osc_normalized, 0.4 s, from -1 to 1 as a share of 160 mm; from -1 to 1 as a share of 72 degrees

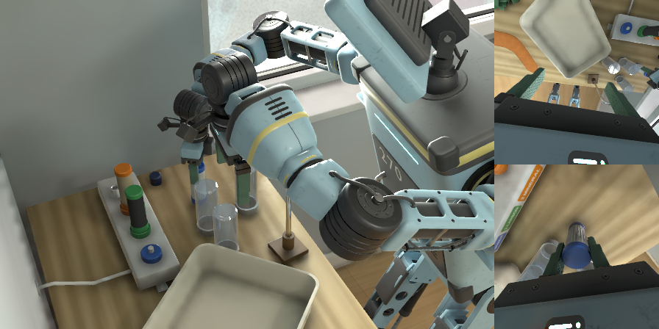R 442 -404 106, 1 -1 -100, -47 -88 0, 41. L 468 -1 426, 0 0 -100, 0 -100 0, 110. Base. Camera 729 874 1201, -24 -73 -63, -95 32 -1

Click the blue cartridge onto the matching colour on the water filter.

[0.087, 0.094, 0.459, 0.000, 0.000, 0.000, 0.44, 0.000, 0.000, 0.000, 0.000, 0.000, 0.000, -1.00, 0.000, 0.000, 0.000]
